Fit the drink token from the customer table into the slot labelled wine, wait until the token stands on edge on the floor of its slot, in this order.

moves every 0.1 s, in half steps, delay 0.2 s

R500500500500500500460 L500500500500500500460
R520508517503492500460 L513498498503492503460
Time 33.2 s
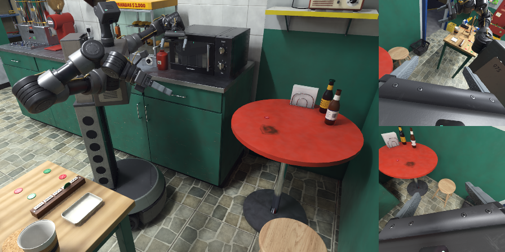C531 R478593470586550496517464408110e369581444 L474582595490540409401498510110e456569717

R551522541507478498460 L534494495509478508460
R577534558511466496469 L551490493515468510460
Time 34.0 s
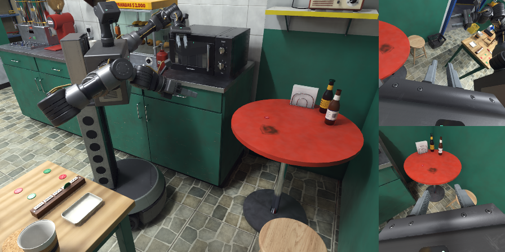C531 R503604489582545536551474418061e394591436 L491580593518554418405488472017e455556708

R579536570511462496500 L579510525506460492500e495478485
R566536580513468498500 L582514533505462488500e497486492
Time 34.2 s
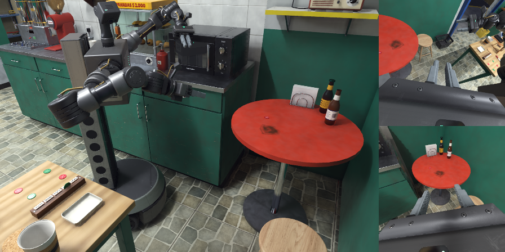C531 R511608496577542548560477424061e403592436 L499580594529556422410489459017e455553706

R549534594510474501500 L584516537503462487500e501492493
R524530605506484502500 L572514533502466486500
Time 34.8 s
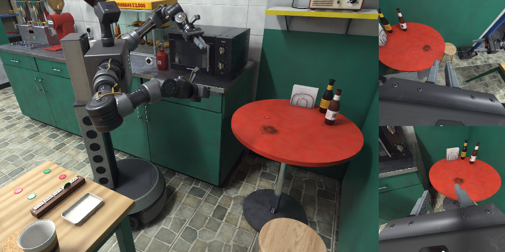C531 R521617525566540564574484434061e429598439 L519584603557553438427499432017e456551703

R479518611498504509500
R479518611498504509500e611496555
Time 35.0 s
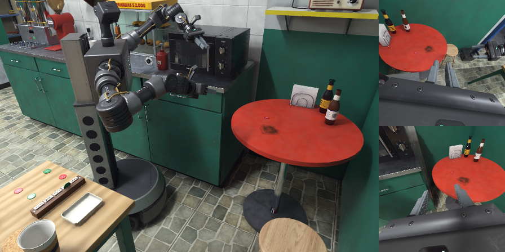C531 R518619536565543563573486433061e438599442 L519584603558553438427500431017e456551703

R479516611498506509500e622490570
R479516611498506509500e626480587
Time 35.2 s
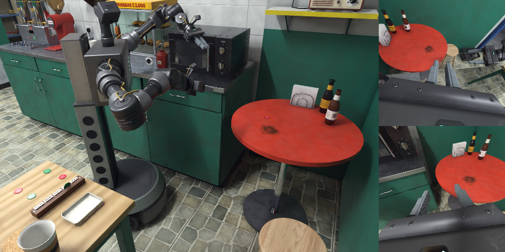C531 R516621547565545562573488432061e449600447 L519584603558553438427500431017e456552703

R478518612499504510500
R480520609499504510500
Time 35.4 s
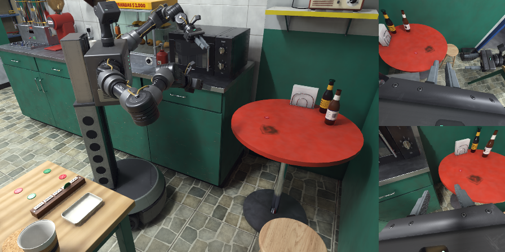C531 R514622558565547560572490431061e462598456 L519583603558553438427500431017e456551703

R479518611497504510500
R478518612497504510500e603436654
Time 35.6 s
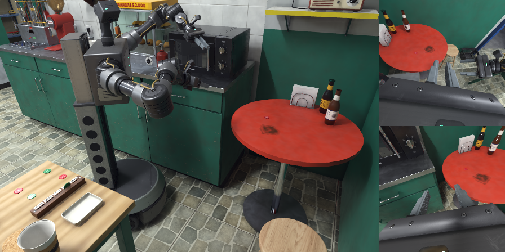C531 R512624569564549559571492430061e473596466 L519584603558553438427500431017e456551703

R478518612498506509500e580420655
R476518611498506509500e558404660
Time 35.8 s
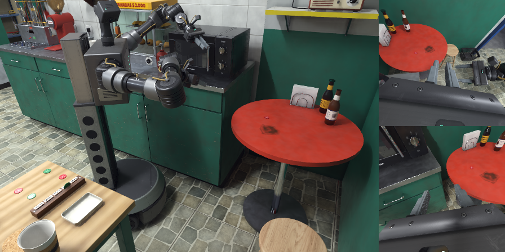C531 R510626580563552558570494429061e484590481 L519584603558553438427500431017e456551703

R479516608498506509500e538406662
R479518608498506511500e518410660
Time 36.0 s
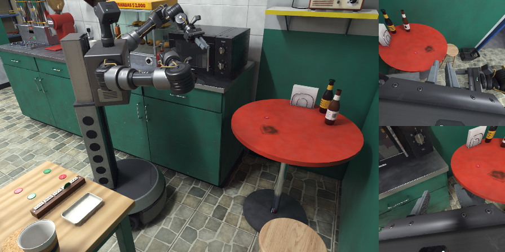C531 R508628592562554556569495428061e490581497 L519584603558553438427500431017e456551703

R477520610498506511500e508432654
R479516595498504509500
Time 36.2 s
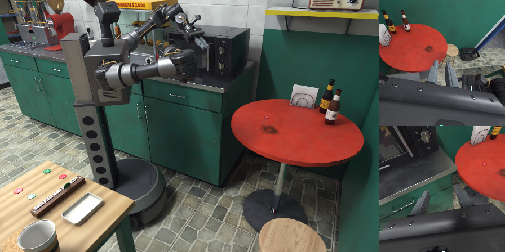C531 R506630603561557555568497427061e493572514 L519584603558553438427500431017e456551703

R483514575
R491508545500502503500
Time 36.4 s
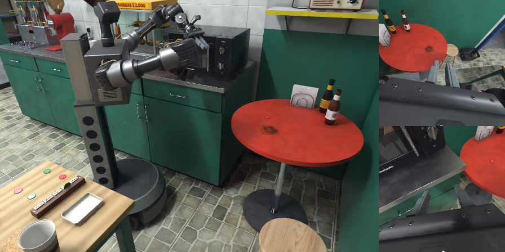C531 R504632613560559553567499425061e493568528 L519584603558553438427500431017e456551703

R494504519
hold
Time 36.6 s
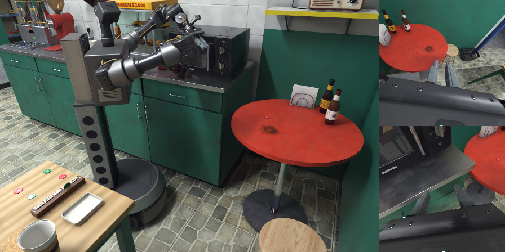C531 R503633618560560553566499425061e493568534 L519584603558553438427500431017e456551703

hold
R500498500
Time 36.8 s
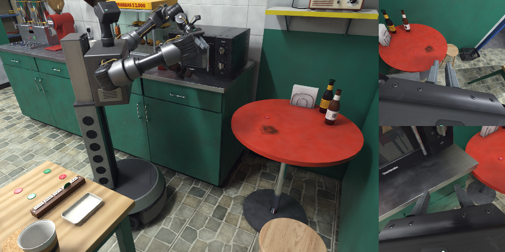C531 R503633619560560553566500425061e493567535 L519584603558553438427500431017e456551703

B499500499
B495500491
B488500477
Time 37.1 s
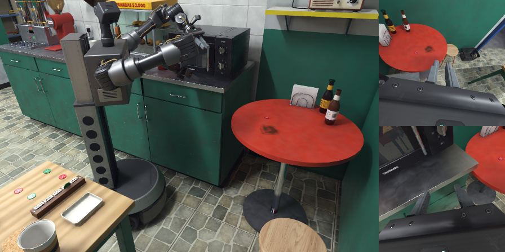C531 R503633619560560553566500425061e492567535 L519584603558553438427500431017e456551703

R498498496500500500500 B480501461
L493496492 B473501448
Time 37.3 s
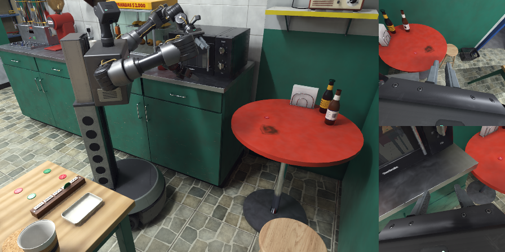C531 R503633618561560552565500424061e491567534 L519584602557553438427500432017e456551702

R495496494 B468502440
B465502433
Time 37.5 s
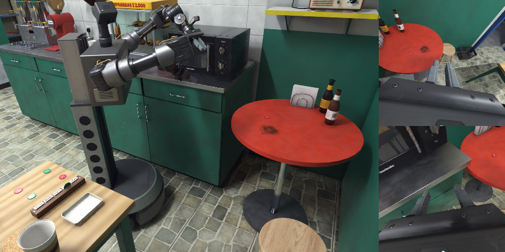C531 R499633607564560547559500419061e478568522 L514584590552553433422499438017e459552693

B463502430
R500500500 L500500500 B463502432
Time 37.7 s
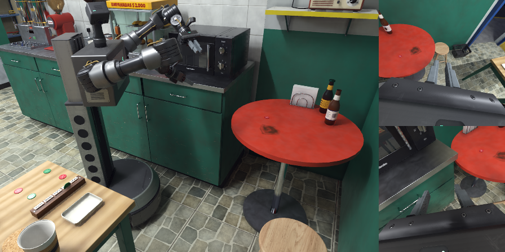C531 R492633594569560541551500414061e462567511 L505584575546553429416500446017e462551683

B465502435
B470502443
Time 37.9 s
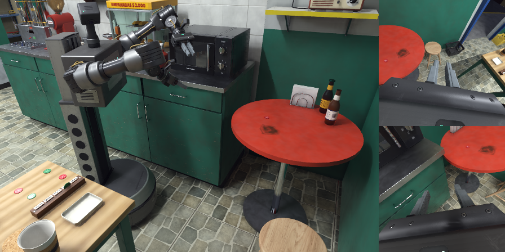C531 R483633581573560533542500409061e445568502 L494584561538553424411500455017e463551673

L501500503 B476501454
R503502503 B483501469
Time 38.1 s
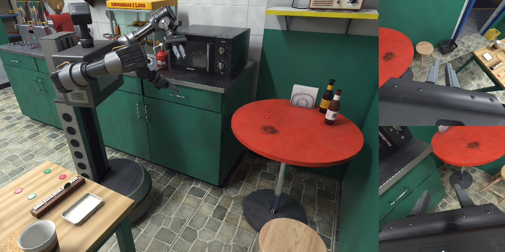C531 R474633570576560526532500405061e429568495 L483584549530553421407500464017e463551664

R505502505 L507502506 B490501483
B500500493
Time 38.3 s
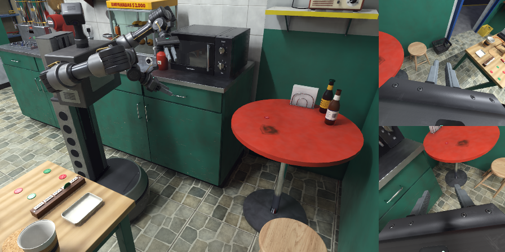C531 R467633563577560521526500404061e420568492 L474584542525553419405500470017e462551659

R503502503 L505502503 B512500494
B525500488
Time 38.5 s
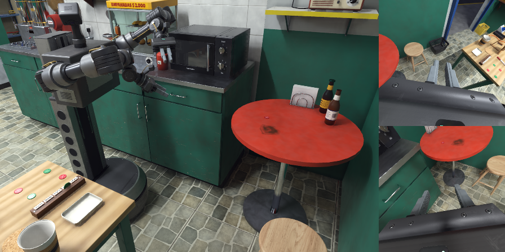C531 R465633562578560519524500403061e418568492 L472584540524553419404500472017e463551658

B536500480
L506504493 B546499472
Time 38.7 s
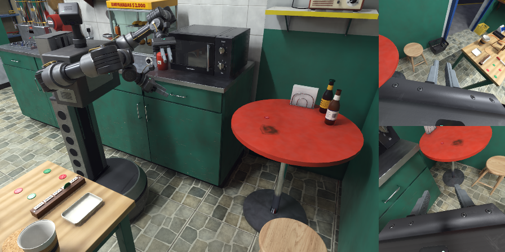C531 R468633560578560519523500403061e422568489 L475583538523553418404500473017e468552655

R503502495 B554499468
B560498466
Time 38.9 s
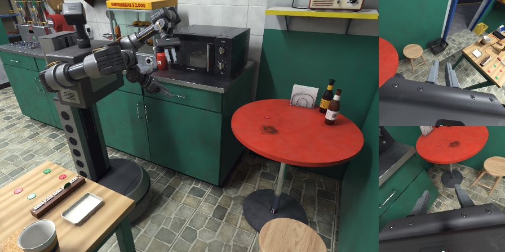C531 R475633553578560516520500402061e426568483 L482584531520553418403500476017e480552646

B562498465
B562498466
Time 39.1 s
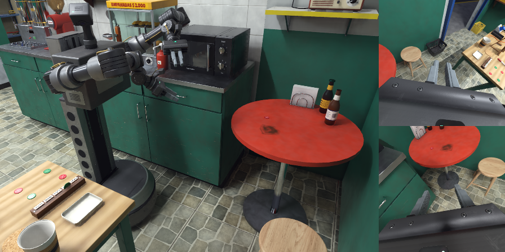C531 R485633541579560512515500401061e433568474 L490584519516553417402500481017e494551634

B560498468
B554499470
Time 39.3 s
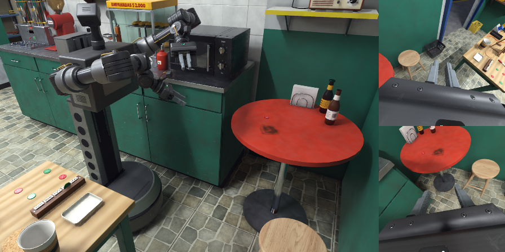C531 R495633528579560508510500400061e439568464 L499584506511553416401500486017e509551621

B546499475
B534499480
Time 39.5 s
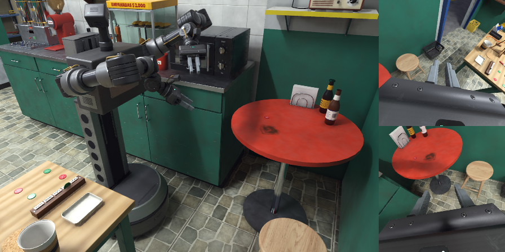C531 R503633516580560504505500400061e444568455 L506584494507553416400500491017e521551609

B523500487
R494494506 B511500495
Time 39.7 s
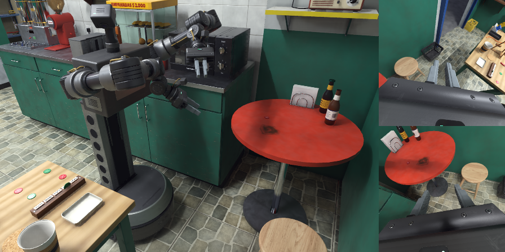C531 R509634507580560501501500400061e447568449 L511584484504553416400499495017e529552600

R496496506 L496496506 B505500505
B508500518
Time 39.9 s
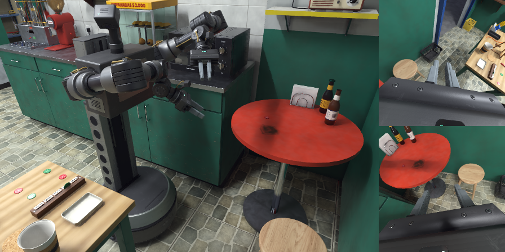C531 R512633503580560500500500400061e448568447 L513584480503553416400500497017e532551597

B515500532
R508504500 L510504500 B522501544
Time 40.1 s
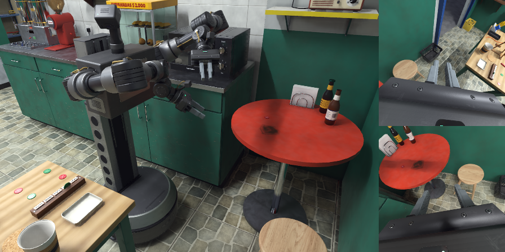C531 R512633504580560501501500400061e452568448 L514584481504553415400500496017e533551599

L510504500 B529501556
R504502504 B533502562
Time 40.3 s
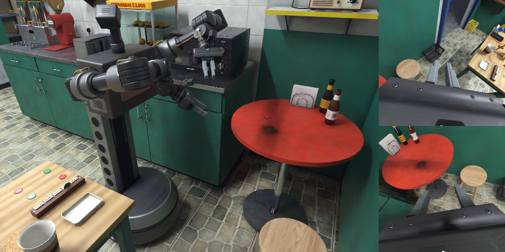C531 R516632507580560504505500400061e457568448 L519583484507553416400500492017e533551602

L500498504 B535502569
R499498504500498500500 B536502572
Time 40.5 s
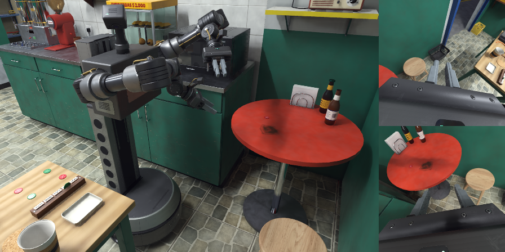C531 R530633516579560512515500401061e481568452 L535584493516553417402500481017e536552615

B537502573
B536502569
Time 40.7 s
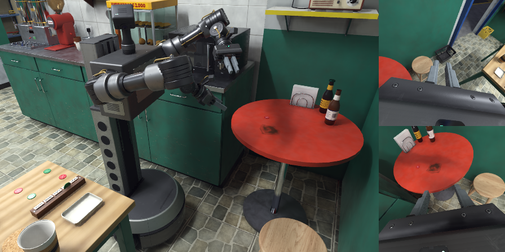C531 R541633527577560521526500403061e500568458 L549584505525553419404500471017e537552626

R500500500 B533502564
B529502556
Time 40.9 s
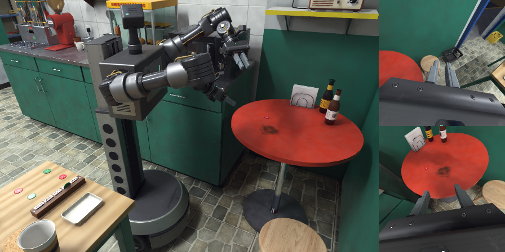C531 R552633538574560530537500407061e518568464 L562584518534553422408500460017e537552636

B523501545
R496498498 B516501531
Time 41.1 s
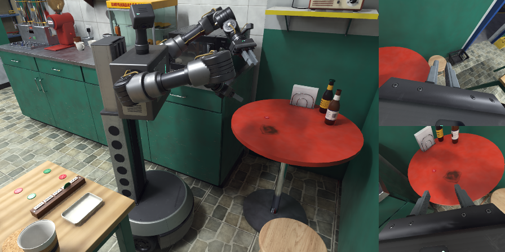C531 R561633550571560537546500411061e533568472 L573584530541553426413500451017e535552645

L496498495 B510501519
L496498495
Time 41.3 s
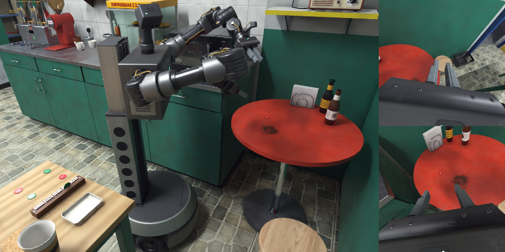C531 R565633557568560541551500414061e541568477 L579584539545553428416499446017e534552650

R498498496500502500500 L496500495
hold
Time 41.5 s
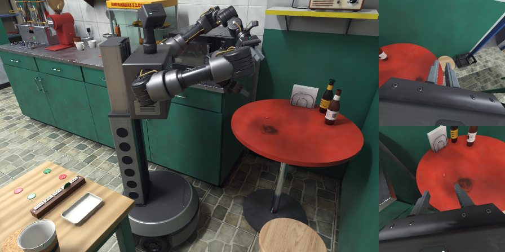C531 R567633560567560543553500415061e543568478 L581584542547553429417500444017e534552651

hold
R502502501 L502500501
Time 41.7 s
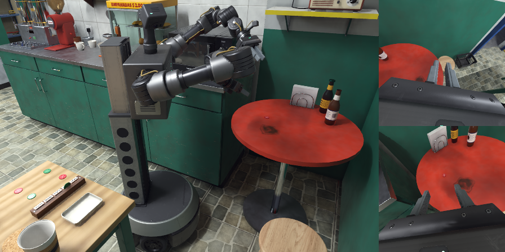C531 R566633559568560542553500415061e542567478 L580584541547553429417500444017e535552650

hold
hold
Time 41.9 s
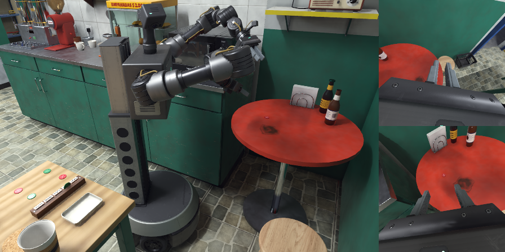C531 R566633559568560542552500415061e542568479 L580584541547553429417500444017e535552650

hold
hold
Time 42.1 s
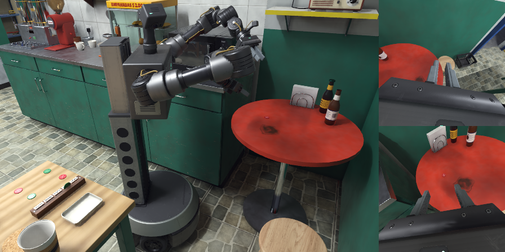C531 R567633559568560542552500415061e542568478 L580584541547553429417500444017e535552650

hold
R531526518
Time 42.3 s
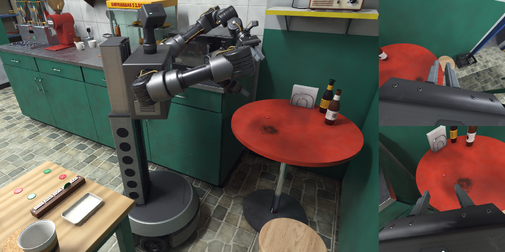C531 R567633559568560542552500415061e542568478 L580584541547553430417500444017e534552650

R562552537
R582568547
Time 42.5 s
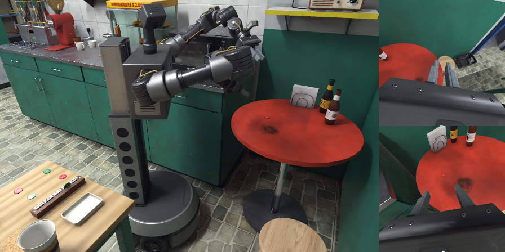C531 R567633560568560542553500415061e543570479 L580584541547553430417500444017e534552650

R583568548
R581566548e511576516
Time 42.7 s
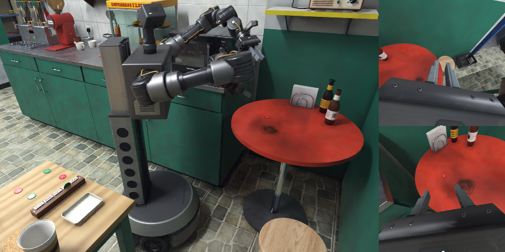C531 R574639564568561542552500415061e546580479 L580584541547553430417500444017e534552650

R579566547
R579566547
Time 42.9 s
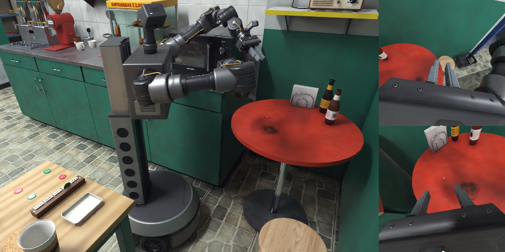C531 R582646569568561542552500415061e547588481 L580584541547553430417500444017e534552650

R579566547
R581566548
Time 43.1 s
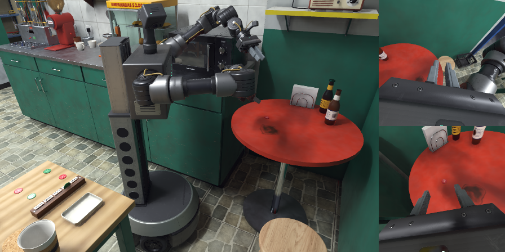C531 R590653574568561542552500415061e548594484 L580584541547553430417500444017e534552650

R576562545
R555546533
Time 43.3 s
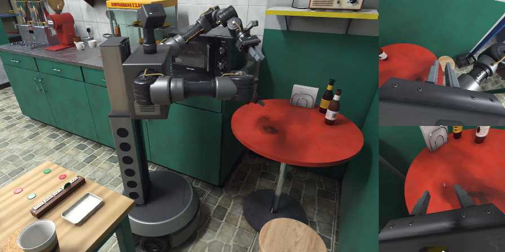C531 R598660578568561542552500415061e548600489 L580584541547553430417500444017e534552650

R533526520
R514510508
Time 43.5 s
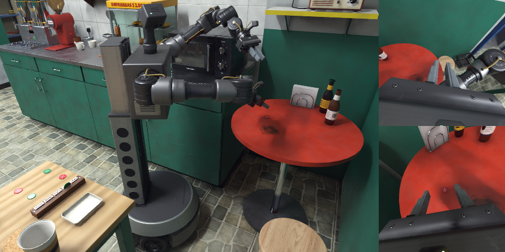C531 R606666583568561542552500415061e548604494 L580584541547553430417500444017e534552650

hold
hold
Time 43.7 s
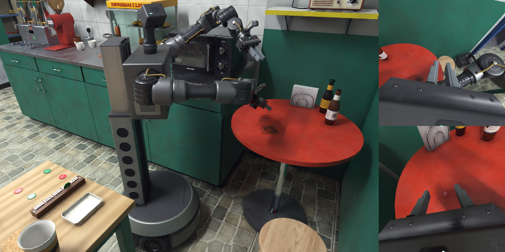C531 R608668584568561542552500415061e548605496 L580584541547553430417500444017e534552650

hold
hold
